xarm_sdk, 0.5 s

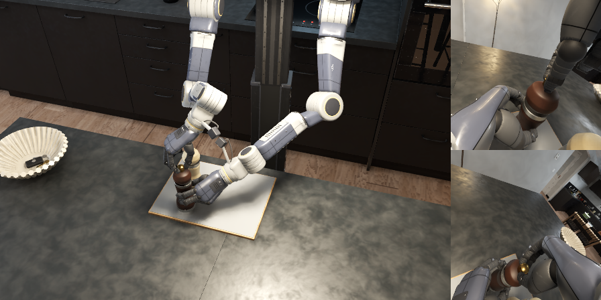R 526 -210 1097, 1 0 -100, 50 -87 0, 12, tips 14 33 124, 23 60 125, 6 60 125, -10 42 56, -22 42 51. L 526 -206 993, -21 -80 -56, -97 25 0, 40, tips 16 -20 124, 24 -75 125, 6 -75 125, -10 -43 56, -22 -42 51. Base. Camera 1462 132 2014, -74 -16 -66, -18 98 -3
right.set_servo_cartesian([525.8, -209.9, 1096.9, 179.8, -0.5, 29.8])
right.set_gripper_position(109)
right.move_thumb(14.5, 32.6, 123.9)
right.move_index(23.4, 59.7, 125.0)
right.move_middle(5.7, 60.1, 125.2)
right.move_ring(-10.2, 42.1, 56.1)
right.move_little(-21.9, 41.9, 50.9)
left.set_servo_cartesian([525.8, -205.9, 993.3, -179.9, -56.0, -104.8])
left.set_gripper_position(353)
left.move_thumb(15.8, -20.2, 124.1)
left.move_index(23.6, -74.8, 125.1)
left.move_middle(6.4, -75.3, 124.9)
left.move_ring(-9.9, -42.9, 56.1)
left.move_little(-22.0, -42.1, 50.7)
base.move(0.0, 0.0, 0.0)

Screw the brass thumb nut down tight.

right.set_servo_cartesian([526.1, -209.3, 1097.2, 179.8, -0.1, 27.6])
right.set_gripper_position(143)
right.move_thumb(14.3, 29.4, 124.0)
right.move_index(23.9, 62.1, 125.1)
right.move_middle(5.7, 62.7, 125.5)
right.move_ring(-10.2, 41.3, 56.1)
right.move_little(-21.4, 41.6, 51.3)
left.set_servo_cartesian([526.0, -205.7, 992.7, -180.2, -56.0, -104.4])
left.set_gripper_position(221)
left.move_thumb(18.0, -53.3, 113.0)
left.move_index(21.7, -58.6, 121.6)
left.move_middle(5.7, -57.6, 119.2)
left.move_ring(-10.1, -42.3, 56.0)
left.move_little(-21.4, -41.2, 51.0)
base.move(0.0, 0.1, 0.0)
